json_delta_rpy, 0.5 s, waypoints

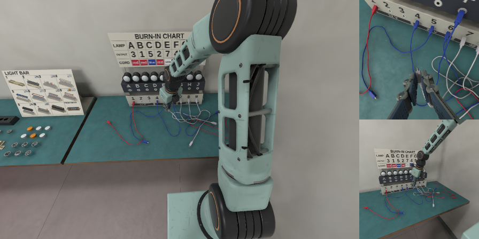R 558 163 151, 28 16 -95, 59 -81 3, 11. Camera -3 130 708, 64 -4 -77, -6 -100 0

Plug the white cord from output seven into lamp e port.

{"arm": {"position": {"x": 79.1, "y": 20.6, "z": 25.9}, "rotation": {"roll": 6.0, "pitch": -7.4, "yaw": -33.2}, "grip": 0.04}}
